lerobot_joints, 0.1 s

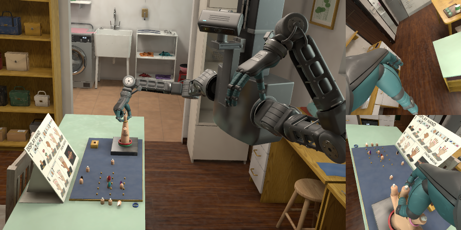R joints -39 58 49 86 99 -83 -44, 312 -627 197, -19 24 -95, 93 36 -10, 10, tips 18 29 107, 18 63 108, 6 45 64, -10 42 57. L joints 127 80 -63 110 100 -115 32, 338 408 672, 0 0 -100, -100 0 0, 96, tips 15 12 123, 21 -106 124, 4 -106 125, -13 -107 122. Torso joints 418. Base. Camera 980 1189 980, -44 -83 -35, -89 45 7
{"right_j1.pos": -39.3, "right_j2.pos": 58.1, "right_j3.pos": 49.4, "right_j4.pos": 85.6, "right_j5.pos": 99.1, "right_j6.pos": -83.1, "right_j7.pos": -43.8, "right_grip.pos": 11, "right_thumb_x.pos": 17.5, "right_thumb_y.pos": 28.7, "right_thumb_z.pos": 107.2, "right_index_x.pos": 17.8, "right_index_y.pos": 62.8, "right_index_z.pos": 108.5, "right_middle_x.pos": 6.2, "right_middle_y.pos": 44.9, "right_middle_z.pos": 64.0, "right_ring_x.pos": -9.9, "right_ring_y.pos": 42.0, "right_ring_z.pos": 57.2, "left_j1.pos": 126.6, "left_j2.pos": 80.0, "left_j3.pos": -62.9, "left_j4.pos": 109.6, "left_j5.pos": 99.5, "left_j6.pos": -115.2, "left_j7.pos": 31.6, "left_grip.pos": 100, "left_thumb_x.pos": 15.0, "left_thumb_y.pos": 12.0, "left_thumb_z.pos": 123.1, "left_index_x.pos": 21.1, "left_index_y.pos": -105.7, "left_index_z.pos": 124.2, "left_middle_x.pos": 4.0, "left_middle_y.pos": -106.2, "left_middle_z.pos": 125.3, "left_ring_x.pos": -12.6, "left_ring_y.pos": -106.9, "left_ring_z.pos": 121.5, "t1.pos": 418.4, "forward.pos": 0.0, "left.pos": 0.0, "turn_left.pos": 0.0}

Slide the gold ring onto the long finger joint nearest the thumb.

{"right_j1.pos": -40.6, "right_j2.pos": 58.7, "right_j3.pos": 50.4, "right_j4.pos": 85.9, "right_j5.pos": 100.0, "right_j6.pos": -83.0, "right_j7.pos": -43.5, "right_grip.pos": 23, "right_thumb_x.pos": 16.5, "right_thumb_y.pos": 19.7, "right_thumb_z.pos": 107.2, "right_index_x.pos": 16.8, "right_index_y.pos": 73.8, "right_index_z.pos": 107.5, "right_middle_x.pos": 6.2, "right_middle_y.pos": 43.9, "right_middle_z.pos": 67.0, "right_ring_x.pos": -9.9, "right_ring_y.pos": 41.0, "right_ring_z.pos": 59.2, "left_j1.pos": 126.6, "left_j2.pos": 80.0, "left_j3.pos": -62.9, "left_j4.pos": 109.6, "left_j5.pos": 99.6, "left_j6.pos": -115.1, "left_j7.pos": 31.7, "left_grip.pos": 100, "left_thumb_x.pos": 15.0, "left_thumb_y.pos": 12.0, "left_thumb_z.pos": 123.1, "left_index_x.pos": 21.1, "left_index_y.pos": -105.6, "left_index_z.pos": 124.2, "left_middle_x.pos": 4.0, "left_middle_y.pos": -106.2, "left_middle_z.pos": 125.3, "left_ring_x.pos": -12.6, "left_ring_y.pos": -106.9, "left_ring_z.pos": 121.5, "t1.pos": 418.4, "forward.pos": -0.1, "left.pos": -0.1, "turn_left.pos": 0.0}
